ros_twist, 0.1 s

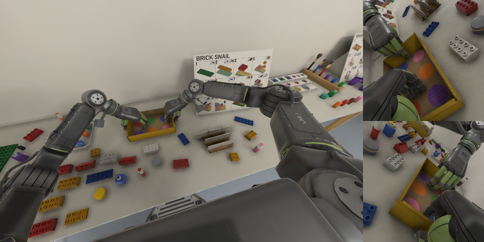R 492 -74 18, 4 12 -99, 2 99 13, 4, tips 16 33 124, 16 60 124, 7 45 59, -10 43 56, -22 41 51. L 491 109 18, 1 7 -100, 1 100 7, 62, tips 15 -7 124, 21 -83 125, 3 -85 125, -13 -78 121, -28 -80 109. Base. Head -15 51. Camera 89 -21 515, 61 -16 -78, -26 -97 0

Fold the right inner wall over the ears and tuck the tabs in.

right_twist: {linear: {x: 0.013, y: -0.003, z: 0.097}, angular: {x: 0.46, y: 0.01, z: -0.03}}
right_gripper: {position: 0.000}
right_thumb: {thumb_x: 0.000, thumb_y: 0.010, thumb_z: -0.005}
right_index: {index_x: 0.000, index_y: -0.012, index_z: -0.004}
right_middle: {middle_x: 0.000, middle_y: 0.000, middle_z: 0.000}
right_ring: {ring_x: 0.000, ring_y: 0.000, ring_z: 0.000}
right_little: {little_x: 0.000, little_y: 0.000, little_z: 0.000}
left_twist: {linear: {x: 0.011, y: 0.000, z: -0.007}, angular: {x: 0.00, y: 0.00, z: 0.00}}
left_gripper: {position: 0.061}
left_thumb: {thumb_x: 0.000, thumb_y: 0.000, thumb_z: 0.000}
left_index: {index_x: 0.000, index_y: 0.000, index_z: 0.000}
left_middle: {middle_x: 0.000, middle_y: 0.000, middle_z: 0.000}
left_ring: {ring_x: 0.000, ring_y: 0.000, ring_z: 0.000}
left_little: {little_x: 0.000, little_y: 0.000, little_z: 0.000}
cmd_vel: {linear: {x: -0.001, y: 0.000}, angular: {z: 0.01}}
head: {pan: 0.00, tilt: 0.00}
